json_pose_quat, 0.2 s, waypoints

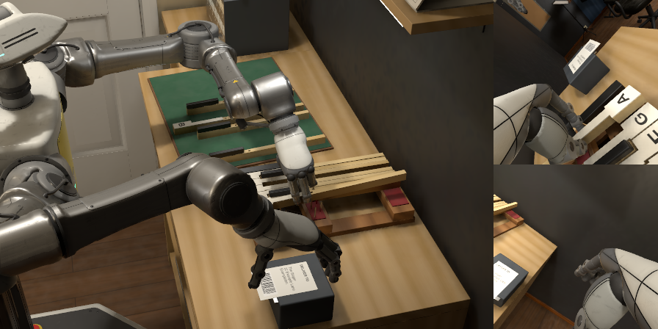R 471 -513 287, 0 0 -100, 100 0 0, 104, tips 9 -10 133, 25 112 135, 7 113 135, -11 113 131. L 607 -124 91, 23 -3 -97, -1 100 -4, 7, tips 16 -38 134, 26 -61 136, 6 -61 135, -11 -47 60. Base. Camera 228 -1284 1152, 17 76 -63, 97 -23 -1
{"right": {"position": [0.471, -0.513, 0.287], "rotation": [0.002, -0.707, -0.707, 0.000], "gripper": 0.104, "thumb": [0.009, -0.010, 0.133], "index": [0.025, 0.112, 0.135], "middle": [0.007, 0.113, 0.135], "ring": [-0.011, 0.113, 0.131]}, "left": {"position": [0.607, -0.124, 0.091], "rotation": [0.115, -0.008, 0.993, -0.018], "gripper": 0.007, "thumb": [0.016, -0.038, 0.134], "index": [0.026, -0.061, 0.136], "middle": [0.006, -0.061, 0.135], "ring": [-0.011, -0.047, 0.060]}, "base": [0.000, 0.000, 0.000]}

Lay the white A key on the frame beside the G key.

{"right": {"rotation": [0.001, -0.707, -0.707, 0.000]}, "left": {"position": [0.607, -0.123, 0.085], "rotation": [0.117, -0.004, 0.993, -0.021], "gripper": 0.000, "thumb": [0.014, -0.055, 0.128], "index": [0.024, -0.051, 0.132], "middle": [0.006, -0.054, 0.131]}}
